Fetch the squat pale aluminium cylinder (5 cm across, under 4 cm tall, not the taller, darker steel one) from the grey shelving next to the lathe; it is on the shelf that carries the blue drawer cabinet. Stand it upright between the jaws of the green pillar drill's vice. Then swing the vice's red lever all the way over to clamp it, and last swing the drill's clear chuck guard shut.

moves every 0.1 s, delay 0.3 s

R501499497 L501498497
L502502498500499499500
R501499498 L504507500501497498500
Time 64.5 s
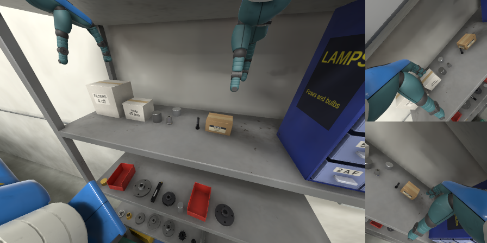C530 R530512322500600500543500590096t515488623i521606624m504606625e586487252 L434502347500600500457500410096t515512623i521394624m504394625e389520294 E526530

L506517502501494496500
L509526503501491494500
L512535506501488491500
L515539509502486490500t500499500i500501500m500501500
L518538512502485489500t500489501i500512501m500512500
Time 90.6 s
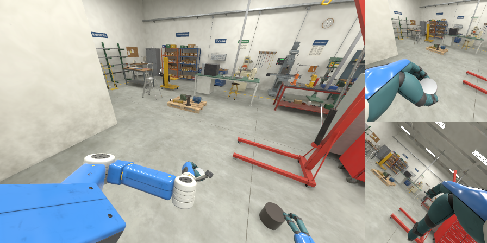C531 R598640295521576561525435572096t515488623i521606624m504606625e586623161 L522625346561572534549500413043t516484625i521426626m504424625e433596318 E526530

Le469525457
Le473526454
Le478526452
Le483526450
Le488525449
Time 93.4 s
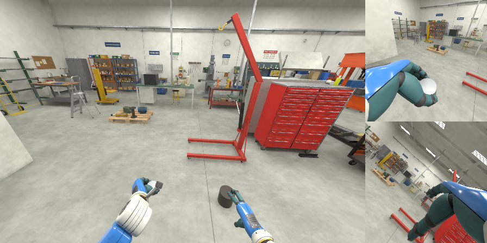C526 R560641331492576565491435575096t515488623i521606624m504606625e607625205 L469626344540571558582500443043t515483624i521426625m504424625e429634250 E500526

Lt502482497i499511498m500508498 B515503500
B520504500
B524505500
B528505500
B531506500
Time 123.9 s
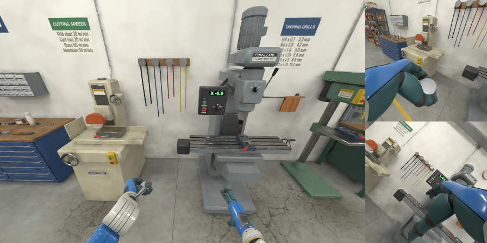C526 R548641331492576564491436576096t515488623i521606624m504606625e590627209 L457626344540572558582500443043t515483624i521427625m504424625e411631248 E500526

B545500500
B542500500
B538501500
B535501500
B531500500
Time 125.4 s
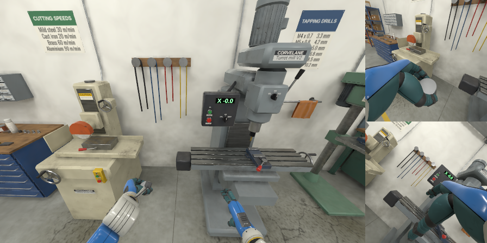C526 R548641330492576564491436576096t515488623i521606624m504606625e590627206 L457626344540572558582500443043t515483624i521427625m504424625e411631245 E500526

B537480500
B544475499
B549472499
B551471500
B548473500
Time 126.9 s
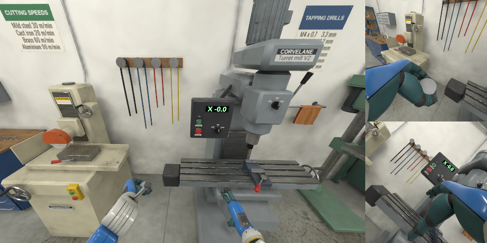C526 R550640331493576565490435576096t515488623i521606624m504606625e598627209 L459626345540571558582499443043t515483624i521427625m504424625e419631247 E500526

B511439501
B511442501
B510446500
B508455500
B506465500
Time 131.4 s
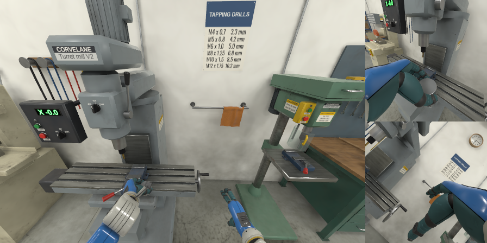C526 R548641331493576564491435576096t515488623i521606624m504606625e595627207 L457626344540571558582500443042t516483624i521427625m504424625e415631246 E500526

B503426500
B503426500
B502426500
B502428501
B502430501
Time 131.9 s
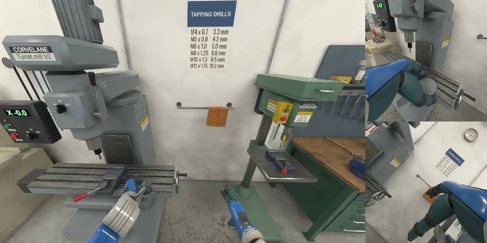C526 R548641331492576564491435576096t515488623i521606624m504606625e594627207 L457626345540571558582500443042t516483624i521427625m504424625e415631246 E500526

B502432500
B501433500
B502434500
B502437500
B502439500
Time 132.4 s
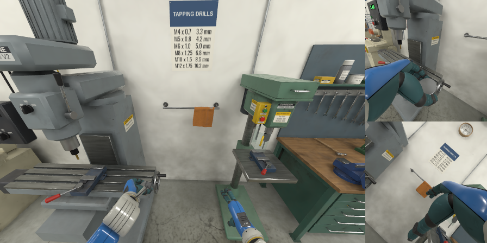C526 R548641331492576564491435576096t515488623i521606624m504606625e594627207 L457626344539571558582500443042t516483624i521427625m504424625e414631246 E500526

B501441500
B502442500
B502444501
B501447501
B501450500
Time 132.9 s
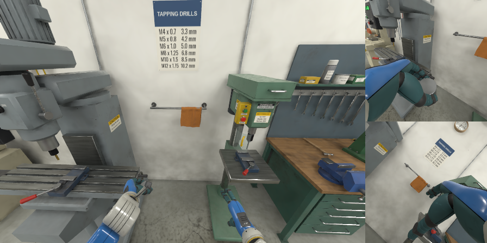C526 R548641331492576564491435576096t515488623i521606624m504606625e593627207 L457626344539571558582500443042t516483624i521427625m504424625e414631245 E500526

B501453500
B501456500
B501458500
B502461500
B501465500
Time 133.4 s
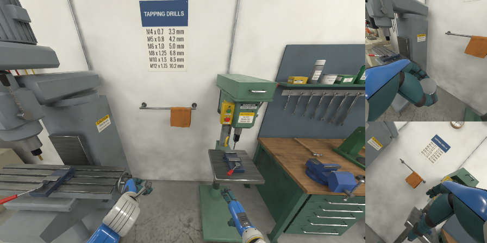C526 R548641331492576564491435576096t515488623i521606624m504606625e592627207 L457626344539572558582500443042t516483624i521427625m504424625e412631246 E500526

B501468500
B501471500
B501474500
B500477500
B500481500
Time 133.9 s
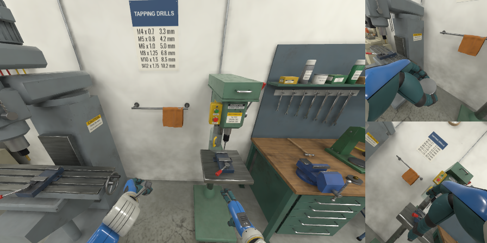C526 R548641331492576564491435576096t515488623i521606624m504606625e591627207 L457626344539571558582500443042t516483624i521427625m504424625e412631245 E500526

B501485500
B501488500
B500491500
B500495500
hold
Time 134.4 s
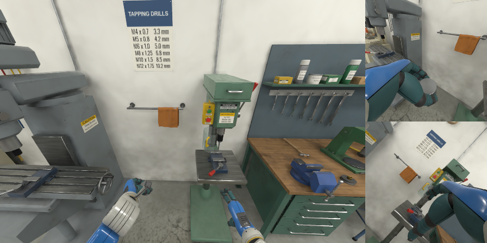C526 R547641331492576564491435576096t515488623i521606624m504606625e590627207 L457626345539571558582501443042t516483624i521427625m504424625e410631246 E500526

hold
hold
B502498500
B505492500
B511485499
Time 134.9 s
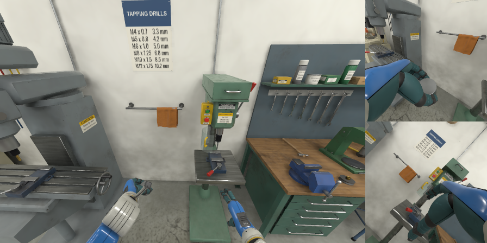C526 R548641331492576564491435576096t515488623i521606624m504606625e590627207 L457626344539571558582500443042t516483624i521427625m504424625e410631245 E500526

B517477499
B522470499
B525464498
B530459498
B534455498
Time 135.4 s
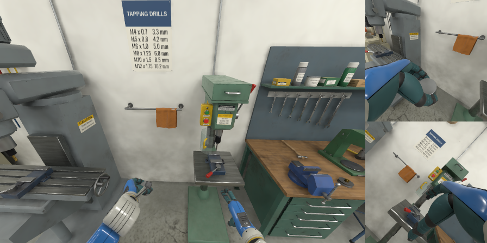C526 R550640331493576565491435576096t515488623i521606624m504606625e596627209 L459626345540571558582500443042t516483624i521427625m504424625e417631249 E500526

B537451497
B539447497
B539446498
B540446498
B541445497
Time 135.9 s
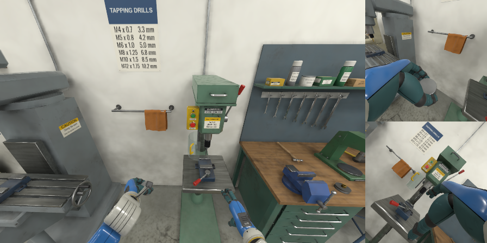C526 R549641331493576564491435576096t515488623i521606624m504606625e592627207 L458626345540571558582500443042t516483624i521427625m504424625e412631246 E500526

B540446497
B539447497
B536451497
B532456498
B529460498
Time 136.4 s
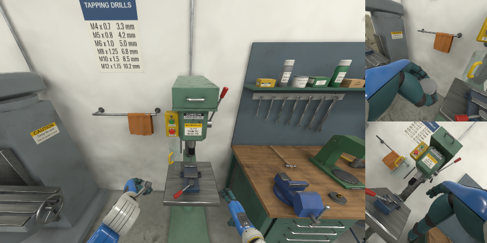C526 R548641331492576564491435576096t515488623i521606624m504606625e593627209 L457626344540571558582500443042t516483624i521427625m504424625e414631248 E500526

B525467498
B520473499
B515479499
B510486499
hold
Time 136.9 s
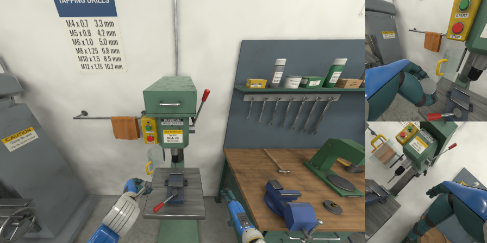C526 R547641330492576564491435576096t515488623i521606624m504606625e589627207 L456626344539572558582501443042t516483624i521427625m504424625e410631245 E500526

hold
hold
hold
hold
hold
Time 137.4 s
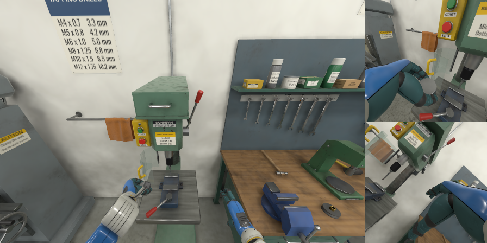C526 R547641331492576564491435576096t515488623i521606624m504606625e588627206 L456626344539572558582500443042t516483624i521427625m504424625e409631244 E500526

hold
hold
hold
hold
hold
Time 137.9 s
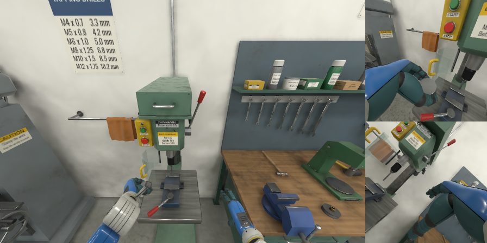C526 R548641331493576564491435576096t515488623i521606624m504606625e591627207 L457626344540571558582500443042t516483624i521427625m504424625e411631245 E500526

R499499499 L499499498
R500504499e500505501 L500503499e500505501
R500511499e500512500 L500510499e500512501
R500518499e500519500 L500517499e500519500
R500522499e498522499 L500522499t500482497e500522498
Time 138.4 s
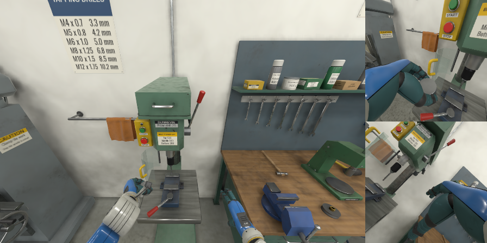C526 R548641331493576564491435576096t515488623i521606624m504606625e590627207 L457626344540571558582500443042t516483624i521427625m504424625e411632246 E500526

R500525498e497523498 L500525498e500522497
R500524498e498522499 L500523498e500522498
R500521498e500521500 L500520498e500521500
R500520499e500522501 L500519498e500521500
R500520499e500522501 L500519499e500522500
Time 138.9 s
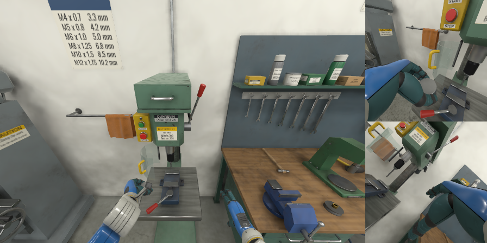C526 R548643331493576564491435576096t515488623i521606624m504606625e589628206 L457628344539572558582500443043t515483624i521427625m504424625e411632244 E500526

R500519499e500521500 L500518499e500521501
R500518498e501521500 L500518499e500521501
R500519498e501522500 L500519498t502481497i499509499e500522500
R500520498e500522500 L500520498e500522500
R500520499e500522500 L500519498e500522500
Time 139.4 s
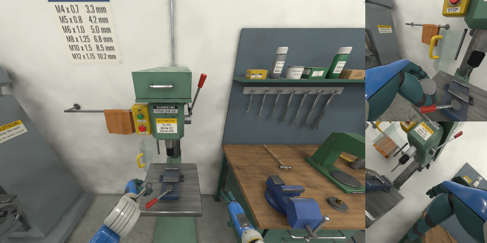C526 R548643331492576564491435576096t515488623i521606624m504606625e589628206 L457628345540571558582500443043t515483624i521427625m504424625e411632245 E500526

R500519499e501521501 L500518498t502483497e500521501
R500515499e503520502 L500514499t502484497e500520504
R500509498e504515502 L500508499t502485497i499509498m501507498e500515504
Re502507501 Lt501486498i499508499
hold
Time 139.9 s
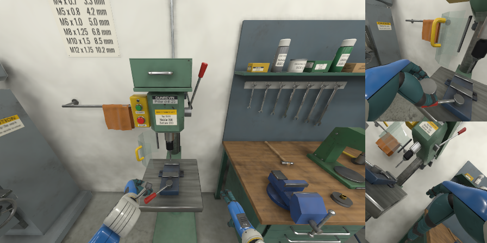C526 R548642331492576564491435576096t515488623i521606624m504606625e590628207 L457627344540571558582500443043t515483624i521426626m504424625e411632245 E500526

Lt501484497
R500499499 Li500508498
Lt501485497
L500499499
R499498499499499500500 L504500502500499500500t501484497
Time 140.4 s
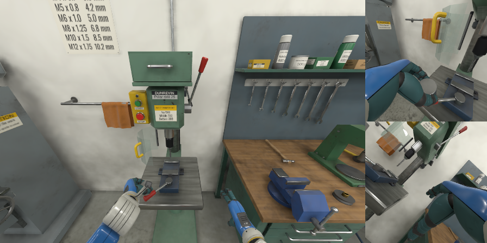C526 R548641331492576564491435576096t515488623i521606624m504606625e590627207 L457626345540571558582500443043t515483624i520427626m505424625e411631246 E500526

R498497499498497499500t500504501i500496501m500495500 L510501506499497500500t501481496i499509498m500507498
R496496500497495498500t500512501i500488501m500488500 L519504513498493501500t501480496i499510498m500508498
R494495502495493498500t500511501i500487501m500488500 L529506520497490501500
R492494503494491497500t500513500i500488500m500488500 L537508527496488502500i500511498e545501541
R490492503493489496500t500511500i500489500m500488500 L541510531496487502500e550496544
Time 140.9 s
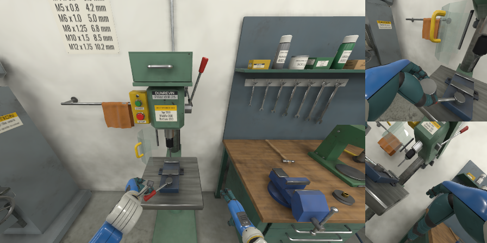C526 R548641331492578562488437577096t515490624i521603625m504604625e595625210 L460627347538572558584500446043t515483624i521427625m505424625e417632251 E500526

R489491503492488496500t500512500i500489500m500488500 L540509534496488502500e549491542
R489492502492488497500t500513500i500489500m500488500 L535508536497489502500e545487538
R489492502492488497500t500504500i500499500m500499500 L526507539498492501500e536484535
R488491502492488496500t501515498i500492499m500496499 L517507540499495500500t502482496i499510498e527482531
R487491502492488496500t500503500i500496500m500495500 L508508540e515481529
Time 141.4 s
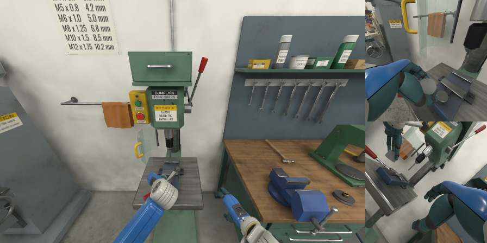C526 R542638332487585551471448580060t515509624i521583626m504584625e611616227 L478633362523577560594500465042t515483624i521427625m504424625e441630271 E500526

R486491503492488496500t500503500m500495500 L502509540e502479531
R486491503492488496500t500501500i500498500m500499500 L496510537e492477532
R487491503492488496500t500499500i500499500m500499500 L492510534t501481496e489476530
R487491502492488496500i500501500 L490508531e491476526
R487491502492488496500i500501500 L490506528e498480521
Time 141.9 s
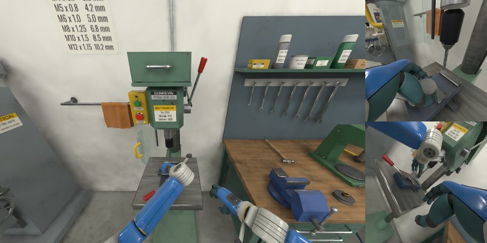C526 R536635333483592535451462578044t515518624i521576625m504577625e621603248 L484638384518578560596500471042t516483624i521427625m504424625e447619287 E500526

R489492502493489497500 L492503523
R491493501493491497500 L494503518
R493494500495493498500 L496504512
R494495500497496499500 L497506506
R496497499499498499500 L498507501
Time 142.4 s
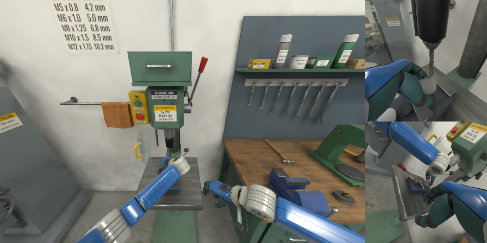C526 R530631334485597519434476571044t516518624i521576625m504577625e623592263 L481643398518578560596500471042t516483624i521427625m504424625e446611296 E500526

L498507499
L498508498
L499507498
L499505498
L499502498
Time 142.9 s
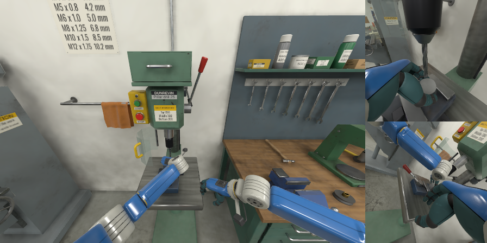C526 R529630335486598514429480568044t516518624i521576625m504577625e622590267 L480647402518578560596500471042t516483624i521427625m504424625e448610297 E500526

hold
L498501499
hold
hold
Li500511498
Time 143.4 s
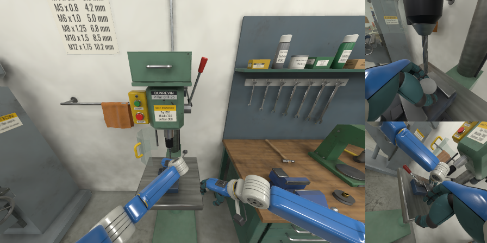C526 R529630335486598514429480568044t516518624i521576625m504577625e622590267 L480649402518578560596500471042t516483624i521427625m504424625e448610297 E500526

hold
hold
R497497500
R496495500
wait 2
R498499499
hold
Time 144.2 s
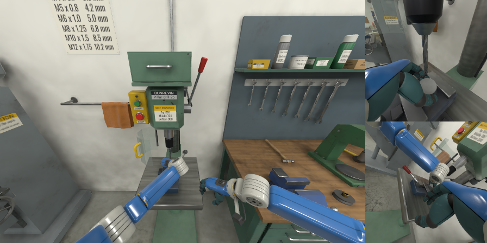C526 R528629335486598514429480568044t516518624i521576625m504577625e622590268 L480649402518578560596500471042t516483624i521427625m505424625e448610297 E500526

hold
Lt500487498i499507499m500505499
Lt500496500i500502500m500502500
Lt500501500i500499500m500499500
Lt500503500i500497500m500497500
Lt500505500i500493500m500494500
Lt500511500i500485500m500488500
Li500488500m500491500
Lt500505500
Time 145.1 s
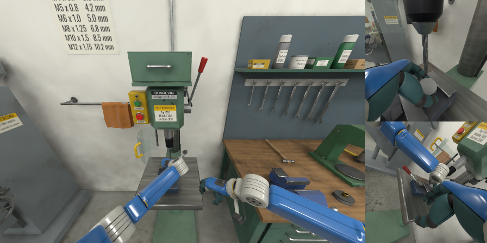C526 R528629335486598514429480568044t516518624i521576625m504577625e622590268 L480650402518578560596500471049t516487624i521424626m505421625e448610296 E500526

Li500499499
hold
L499498498
L499495496
L499491493t500499500
L499486488
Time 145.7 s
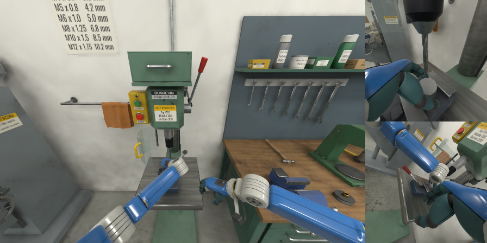C526 R528629335486598514429480568044t516518624i521576625m504577625e622590267 L480650402518578560596500471067t515494624i521413625m505412625e448610296 E500526

L499482482i500500501m500500501
L500478475
L501478468e487510490
L504481461e487512487
L505484455
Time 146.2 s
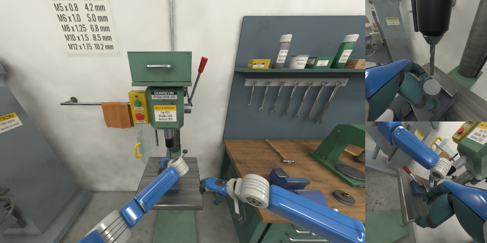C526 R528630335486598514429480568044t516518624i521576625m504577625e622590267 L481643394518578560596500471066t515494624i521413625m505412625e444614293 E500526

L503487451
R498498499 L498489450
R492499500500500500500 L491491449e483515477
R484500502 L485491450e478513477
R472501505 L478492452e475511475
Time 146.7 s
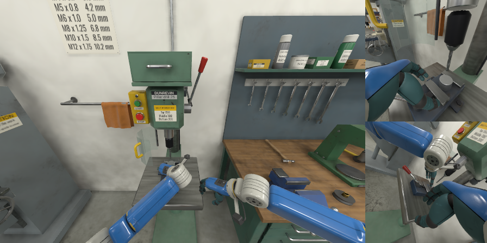C526 R528629335486598514429480568044t516518624i521576625m504577625e622590268 L482635372519578560596500471066t515494624i521413626m505412626e437622283 E500526

R461501507 L473493455e473510473
R451502508 L468493459501502500500
R446503509 L463494465502503499500
R443503510 L456496472502505499500
R443503510 L451497478503506498500e448492460
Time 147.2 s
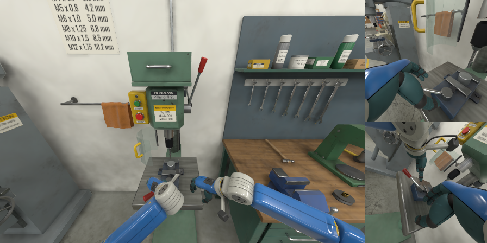C526 R513631338486598514429480568044t516518624i521576625m504577625e610599278 L471631349519577560595500470066t515494624i521413626m505412626e423628269 E500526

R443503509 L448497482504507498500e443484456
R444503509 L447497485505507498500e445478451
R445503509 L447497485505507498500e448471447
R448504509 L447497485505507498500e451463445
R454506508 L448497485505508498500e456455444
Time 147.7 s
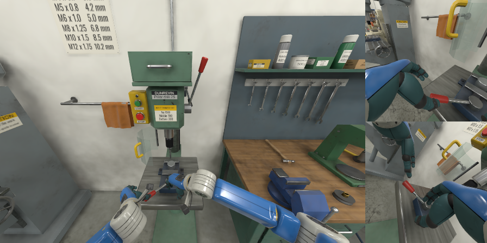C526 R484633344486598514429481568044t516518624i521576625m504577625e585607292 L448630338528573562591499460066t515494624i521413626m505412626e398623247 E500526

R462510508 L450497485505508498500e463451446
R473515506 L455496487504507498500e472453453
R483519505 L463496489504505499500e482461464
R493520504 L475497492503504499500
R499518503 L486498495
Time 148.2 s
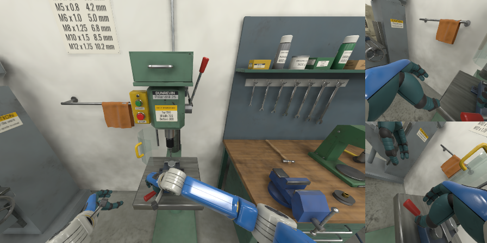C526 R462638349486598514429481568044t516518624i521576625m504577625e565608298 L422629331540567563585499447066t515494624i521413626m505412626e378600219 E500526

R501513501 L494498498501501500500
R500508500
hold
hold
hold
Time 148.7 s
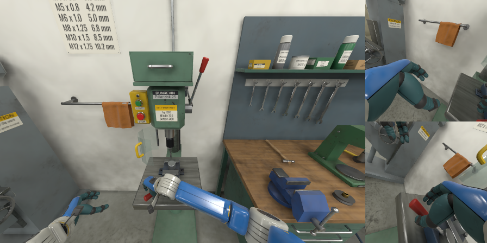C526 R459647350486598514429480568044t516518624i521576625m504577625e562611296 L414628329543565563583500444066t515494624i521413626m505412626e374592212 E500526

hold
hold
R503498499 L501497498
R504498499 L500496498
hold
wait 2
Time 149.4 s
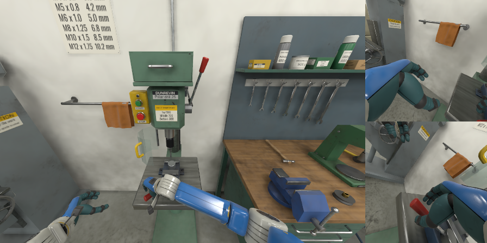C526 R460647350486598514429480568044t516518624i521576625m504577625e562611296 L414628329543565563583500444066t515494624i521413626m505412626e374592211 E500526

Rt500508500i500492500m500492500
Rt500511500i500488500m500488500
Rt500511500i500488500m500488500
Rt500510500i500492500m500490500
Rt500497500i500495500m500495500
Rt500501499i500498499m500500499
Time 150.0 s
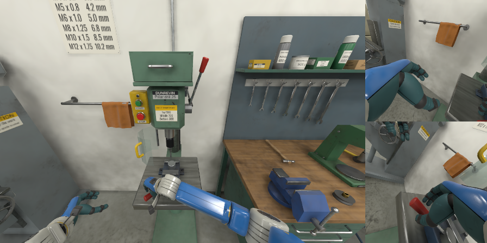C526 R460647350486598514429480568028t516525624i521568625m504568625e562611296 L414628329543565563583500444066t515494624i521413626m505412626e374592211 E500526

Rt501516495i499490496m500497498
Rt503530489i499482492m500493496
R502499498500499500500t504536485i499478491m500490496
R504499496500497500500
R507500493500494500500t504535485i499477490m501490496
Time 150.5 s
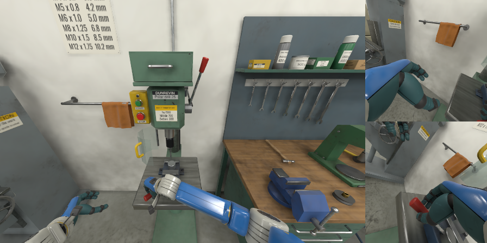C526 R460647350486598514429480568020t515527624i521562625m504562624e562611296 L414628329543565563583500444066t515494624i521413626m505412626e374592211 E500526

R513502489500491500500t503532486
R521503484499487500500t503529488i501477491
R528503482499483500500t502525490i505479493m501489496
R533503482499481499500t502523491i504480493m500490496
R534504484499480499500t501521492i501481493
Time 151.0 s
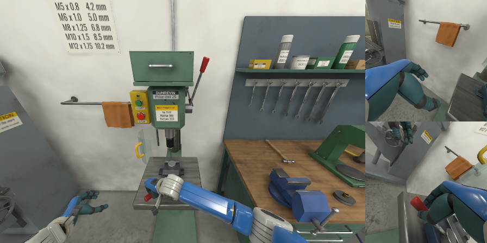C526 R463647348484598513423479560016t515532623i515563625m504562624e570609296 L414628329543565563583500444066t515494624i521413626m505412626e375592211 E500526

R534504488499480499500t501519493i500483494
R534504492499480498500t502518494
R535504495499480498500i499482493
R537504499498480498500
R537505502499481498500
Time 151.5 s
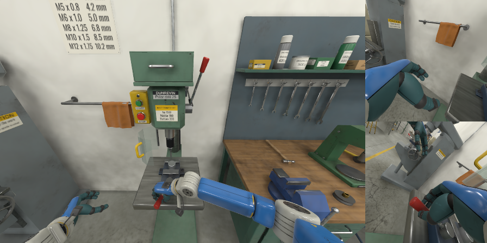C526 R476647342480598508408478532017t514532623i522564625m504564625e586599299 L414628329543564563583500444066t515494624i521413626m505412626e375592211 E500526

R537505506499481498500t505521493i498482494m501487495
R535504509499482499500t506523491i498482493m501486494
R532504511499483499500i498481493
R530505512500484499500t508523492
R527504514500486498500
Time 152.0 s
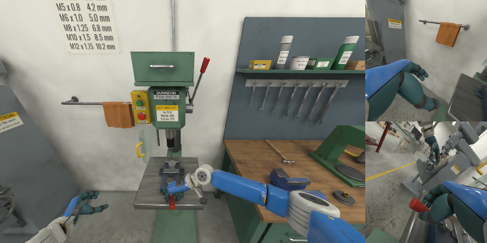C526 R491647343479598500402479498017t512531623i521562625m505565625e592595300 L414628329543564563583500444066t515494624i521413626m505412626e375592212 E500526

R526504515500487498500t509522492m500484493
R524504516500488498500
R522504517500489499500t511521492i500482493
R520505516501491499500
R519504516501493498500
